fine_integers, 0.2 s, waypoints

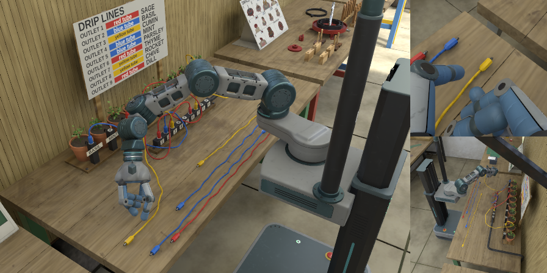R 415 491 49, -39 54 -75, 91 9 -41, 17, tips 0 -41 158, -17 0 122, 0 -5 145, 23 0 94. Base. Camera -217 1057 916, 45 -68 -58, -84 -54 -1
41450,49090,4868,-17419,-16801,-1345,1706,0,-4113,15755,-1734,0,12246,0,-507,14477,2267,0,9388,0,0,0

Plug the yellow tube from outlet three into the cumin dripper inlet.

40957,53535,2868,-17418,-16801,-1344,1448,0,-4057,15748,-2384,0,11362,0,-723,14352,2365,0,9843,-2,0,-10
